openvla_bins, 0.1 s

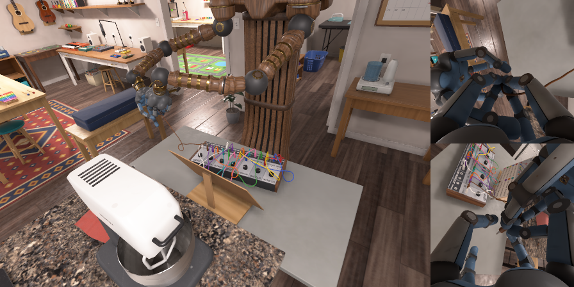R -321 -160 1241, 55 81 -21, -79 42 -45, 34, tips 0 -26 178, 110 0 179, 0 27 179, -110 0 179. L -316 -175 1219, -28 42 87, 95 28 17, 5, tips 0 12 178, 13 0 178, 1 -13 179, -12 0 179. Base. Camera 879, -9 -80 -59

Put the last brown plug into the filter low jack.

122 123 134 128 128 128 54 128 124 120 128 128 128 128 134 130 133 128 132 133 131 123 128 128 128 0 128 128 128 128 128 128 128 128 128 128 128 128 128 128 128
